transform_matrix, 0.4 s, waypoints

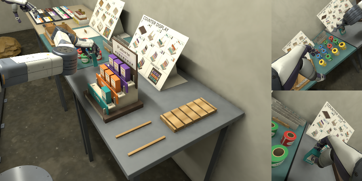R 681 60 91, 29 -11 -95, 88 -35 31, 20, tips 15 28 124, 24 63 125, 7 63 125, -10 41 56, -22 41 51. L 482 395 273, 16 -7 -98, -91 37 -18, 76, tips 15 -1 125, 24 -92 125, 6 -92 125, -10 -40 66, -21 -39 59. Base. Camera 91 -929 664, 55 59 -59, 73 -68 0
right matrix: 0.368 0.884 0.289 0.681 0.930 -0.351 -0.112 0.060 0.002 0.310 -0.951 0.091; gripper: 0.020; thumb: 0.015 0.028 0.124; index: 0.024 0.063 0.125; middle: 0.007 0.063 0.125; ring: -0.010 0.041 0.056; little: -0.022 0.041 0.051
left matrix: -0.373 -0.913 0.163 0.482 -0.928 0.366 -0.069 0.395 0.003 -0.177 -0.984 0.273; gripper: 0.076; thumb: 0.015 -0.001 0.125; index: 0.024 -0.092 0.125; middle: 0.006 -0.092 0.125; ring: -0.010 -0.040 0.066; little: -0.021 -0.039 0.059
base: 0.000 0.000 0.000

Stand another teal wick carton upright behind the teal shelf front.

right matrix: 0.369 0.883 0.289 0.673 0.930 -0.351 -0.112 0.049 0.003 0.310 -0.951 0.098; gripper: 0.005; thumb: 0.017 0.041 0.121; index: 0.023 0.056 0.124; middle: 0.006 0.058 0.123; ring: -0.010 0.043 0.055; little: -0.021 0.041 0.051
left matrix: -0.373 -0.913 0.163 0.483 -0.928 0.366 -0.069 0.395 0.003 -0.177 -0.984 0.273; thumb: 0.015 -0.001 0.124; index: 0.024 -0.093 0.125; middle: 0.006 -0.093 0.125
